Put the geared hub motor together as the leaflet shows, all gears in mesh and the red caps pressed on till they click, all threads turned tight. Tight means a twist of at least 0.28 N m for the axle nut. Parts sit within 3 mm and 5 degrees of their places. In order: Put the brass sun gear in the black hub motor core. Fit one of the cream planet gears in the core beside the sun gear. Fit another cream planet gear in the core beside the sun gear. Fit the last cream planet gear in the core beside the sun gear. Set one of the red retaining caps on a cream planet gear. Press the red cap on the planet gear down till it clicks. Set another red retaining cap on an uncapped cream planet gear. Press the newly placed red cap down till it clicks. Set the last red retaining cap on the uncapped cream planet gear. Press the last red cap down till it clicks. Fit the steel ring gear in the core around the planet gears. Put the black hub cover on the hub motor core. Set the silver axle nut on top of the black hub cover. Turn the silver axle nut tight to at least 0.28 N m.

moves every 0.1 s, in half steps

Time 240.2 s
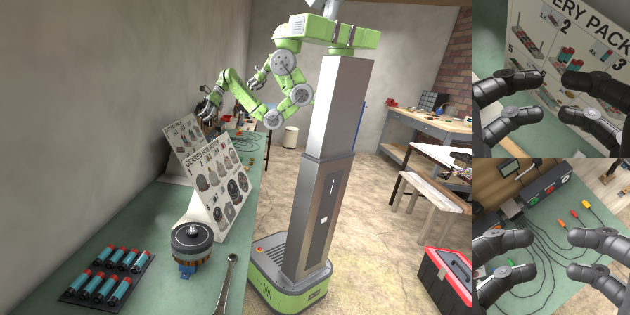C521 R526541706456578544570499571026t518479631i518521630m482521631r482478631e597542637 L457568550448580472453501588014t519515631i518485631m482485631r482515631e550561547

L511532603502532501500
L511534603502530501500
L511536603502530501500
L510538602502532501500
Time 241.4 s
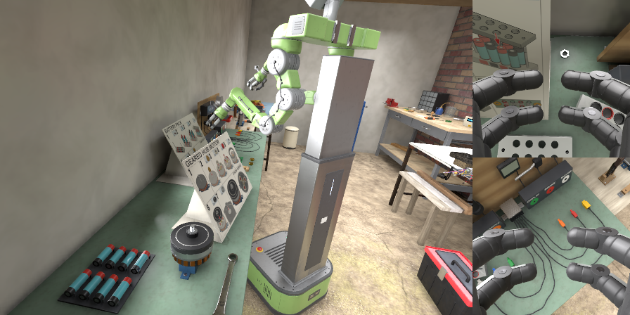C521 R526541706456578544570499571026t518479631i518521630m482521631r482478631e597542637 L462595614439579508514501599014t519515631i518485631m482485631r482515631e547570552

L496556593503524502500
L483558591503520502500
L470554581502514501500
L458540556
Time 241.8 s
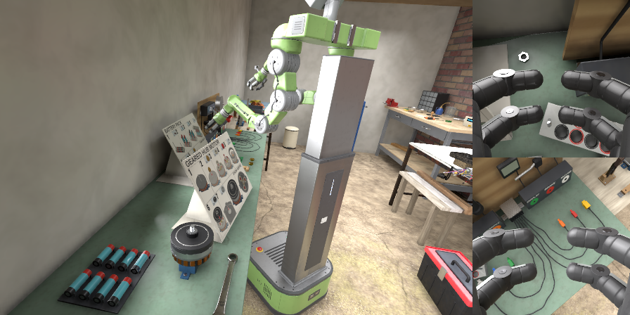C521 R527541706456578544570499571026t518479631i518521630m482521631r482478631e597542637 L458607633440578517528501596014t519515631i518485631m482485631r482515631e541571561

L455526530502500501500
L470512508
L488502499503498500500
L500498497
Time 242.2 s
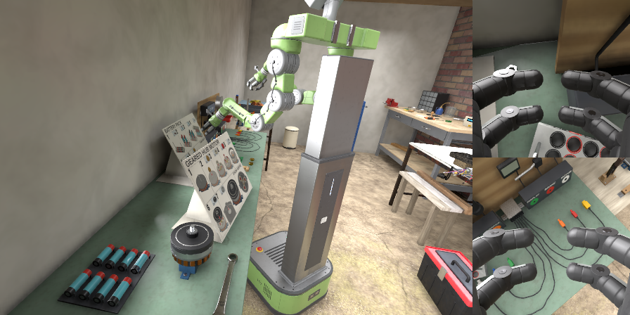C521 R526542707456578544570499571026t518479631i518521630m482521631r482478631e597542637 L452611637440578517527500596015t519515631i518485631m482485631r482515631e537570565

hold
L500500500
L491506499500498503500
L481512496500496503500
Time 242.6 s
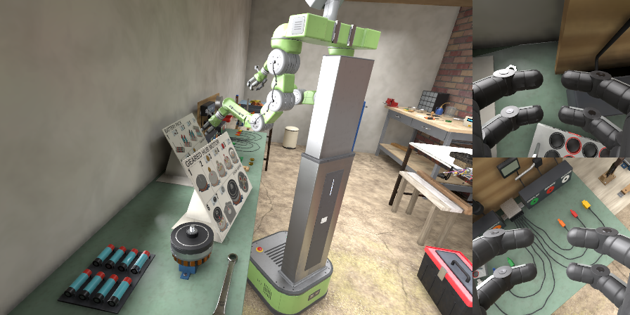C521 R527541706456578544570499571026t518479631i518521630m482521631r482478631e597542637 L451611637439578517527500596015t519515631i518485631m482485631r482515631e537570565

L478522490500492503500
L479526485500490503500
L482528480500488503500
L485526480502488504500
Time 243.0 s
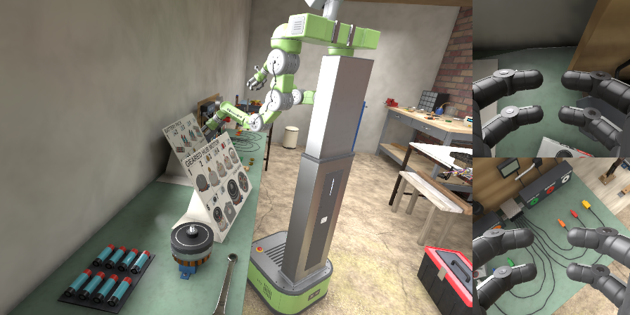C521 R526541707456578544570499571026t518479631i518521630m482521631r482478631e597542637 L446616634437577513520500598015t519515631i518485631m482485631r482515631e535571566

L488524482502486504500
L490522483500486503500
L493520483500486503500
L493520483500486503500
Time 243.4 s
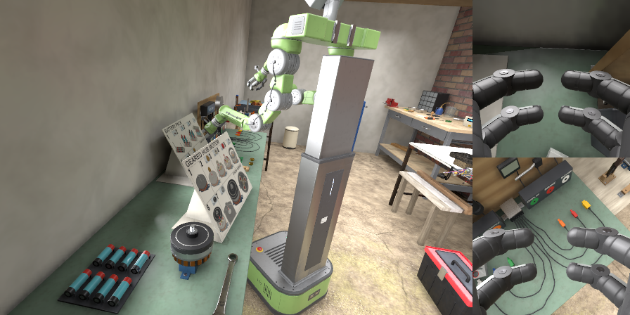C521 R526541706456578544570499571026t518479631i518521630m482521631r482478631e597542637 L444622630434575507510500599015t519515631i518485631m482485631r482515631e534572567

L494518484500484503500
L494518484500482503500
L494518484500482503500
L493520483499480502500
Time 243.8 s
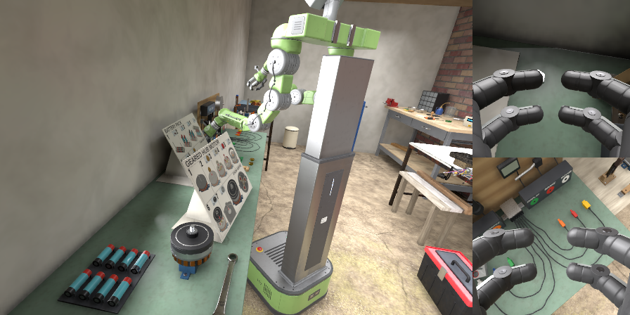C521 R526541706456578544570499571026t518479631i518521630m482521631r482478631e597542637 L442626627433574499498499600015t519515631i518485631m482485631r482515631e533572568

L491518482498478503500
L490516483499478504500
L490516483500476503500
L488514482500476500500
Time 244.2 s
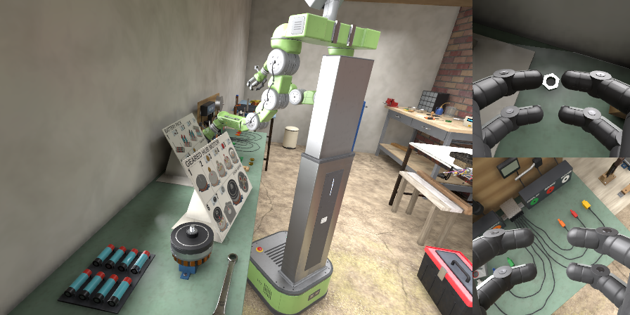C521 R526541706456578544570499571026t518479631i518521630m482521631r482478631e597542637 L439630623432573488481499598015t519515631i518485631m482485631r482515631e530571572

L480510486501476498500
L475508487501480496500
L470502494502490494500
L470500498503500492500
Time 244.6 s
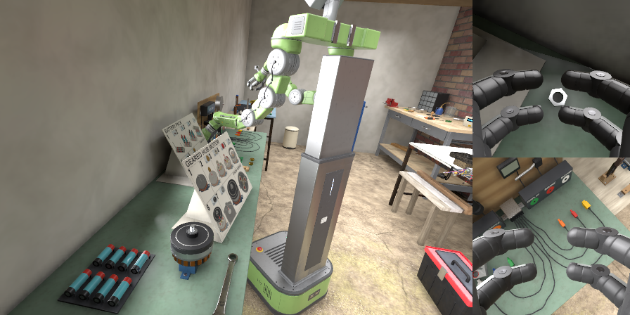C521 R526541707456578544570499571026t518479631i518521630m482521631r482478631e597542637 L434632621437574479469500595015t519515631i518485631m482485631r482515631e524567577

L474498502503506492500
L483496503502510494500
L492496501501508498500
hold
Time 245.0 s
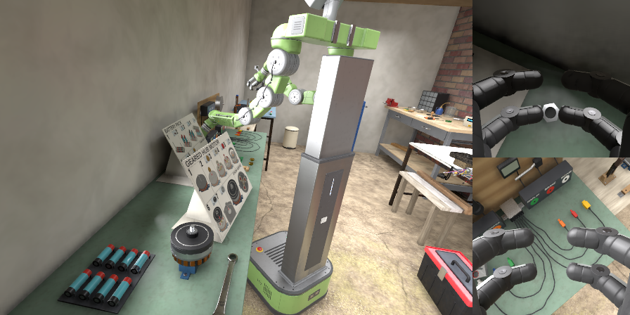C521 R526541706456578544570499571026t518479631i518521630m482521631r482478631e597542637 L430632621439577483473500596015t519515631i518485631m482485631r482515631e521566578

hold
hold
Lt500505500i500495500m500494500r500505500
Lt500506500i500493500m500493500r500507500
hold
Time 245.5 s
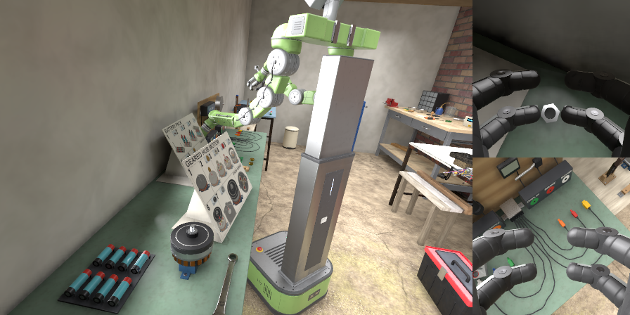C521 R526542706456578544570499571026t518479631i518521630m482521631r482478631e597542637 L430632621439577484474499596022t519519631i518481631m482481631r482519631e521566578

Li500497500r500503500
hold
hold
L503500500
L503508500500502500500
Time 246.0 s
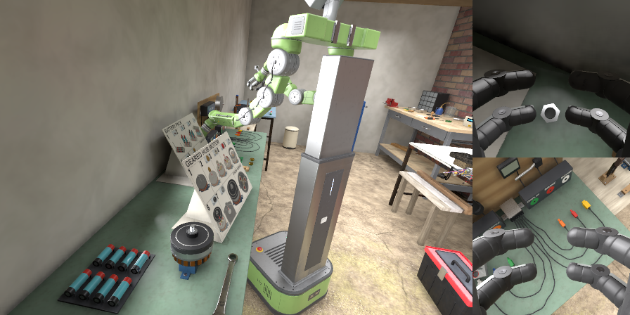C521 R526541706456578544570499571026t518479631i518521630m482521631r482478631e597542637 L430633622438577484474499596027t519522631i518479631m482478631r482521631e521566578

L501516498500504500500
L501522498500506500500
L501524498500506500500
L501520498499506502500
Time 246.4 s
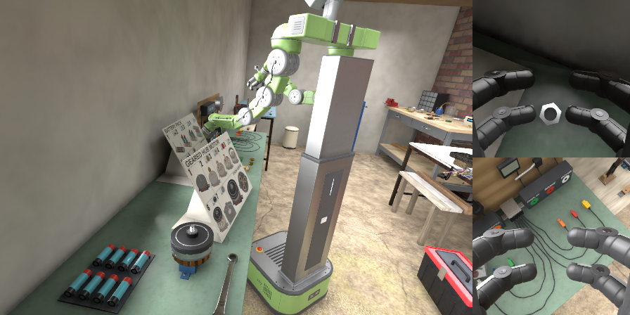C521 R526541706456578544570499571026t518479631i518521630m482521631r482478631e597542637 L429638622438577486477500597027t519522631i518479631m482478631r482521631e521566578

L501512498
L503504500500502500500
hold
hold
L505502496t500496500i500503500m500502501r500498501
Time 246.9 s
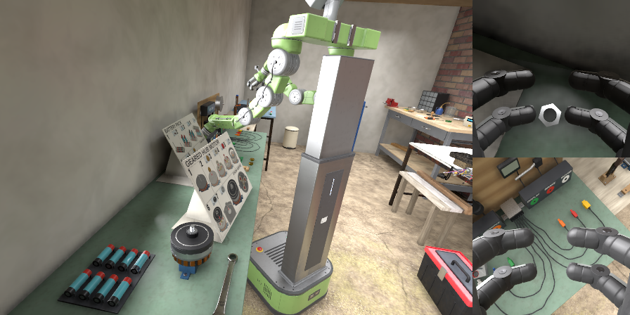C521 R527541706456578544570499571026t518479631i518521630m482521631r482478631e597542637 L429638622437577487479500598027t519522631i518479631m482478630r482521630e520566578

Lt500493500i500505500m500504501r500496501
Li500505500m500505500r500495500
Li500505500m500505500r500495500
Lt500498500i500504500m500505500r500496500
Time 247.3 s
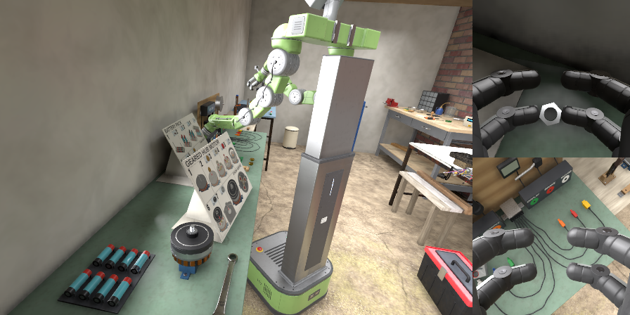C521 R527541706456578544570499571026t518479631i518521630m482521631r482478631e597542637 L429638622438577487479500598015t519515631i518484631m482483630r482517630e521566577

Lt500502499i500502499m500502499r500498499
Lt500500498i500504497m500504498r500495498
Li500504497m500505497r500495497
L502502497t500497499i500505498m500506498r500493498
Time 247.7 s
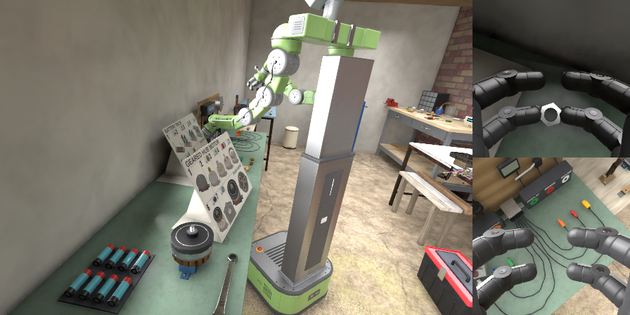C521 R526541706456578544570499571026t518479631i518521630m482521631r482478631e597542637 L429638622438577487479500598011t519515629i518488628m482484629r482516630e521566577

Lm500506498
L503500495
L503494495500498500500r500494498
L506488495499496502500
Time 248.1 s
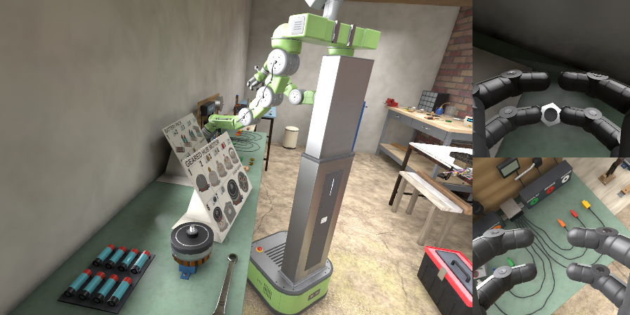C521 R527541706456578544570499571026t518479631i518521630m482521631r482478631e597542637 L430638621438577486478500598005t519513629i518491627m482484630r482515630e521567577

L511482495498490503500
L518478495499486504500
L524478497499486504500
L530480499499490504500
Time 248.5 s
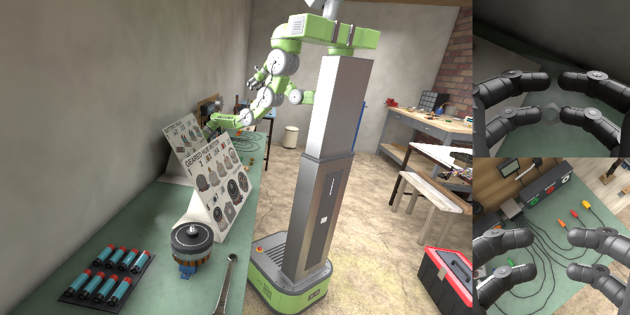C521 R526541706456578544570499571026t518479631i518521630m482521631r482478631e597542637 L433634621437575481471500596005t519512629i518491627m482484630r482515630e523567577

L532482503497500505500
L533484506498510503500
L526484508499518502500
L521484512500522500500
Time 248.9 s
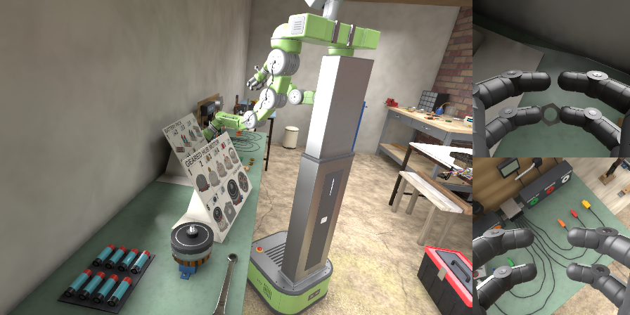C521 R526541706456578544570499571026t518479631i518521630m482521631r482478631e597542637 L438631622434574483476500597005t519512629i518491627m482484630r482515630e528570574

L517482514500524500500
L514480515501524498500
L512480514501522498500
L509478516501522498500
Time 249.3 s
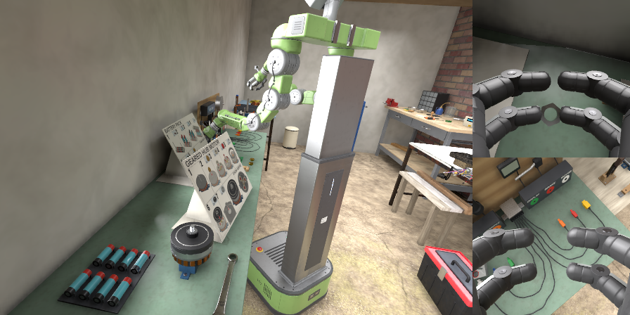C521 R526541706456578544570499571026t518479631i518521630m482521631r482478631e597542637 L441627626433574495493500600005t519512629i518491627m482484630r482515630e532571569

L511478515500520497500
L511476515501518498500
L511478515501518498500
L509476516500516497500
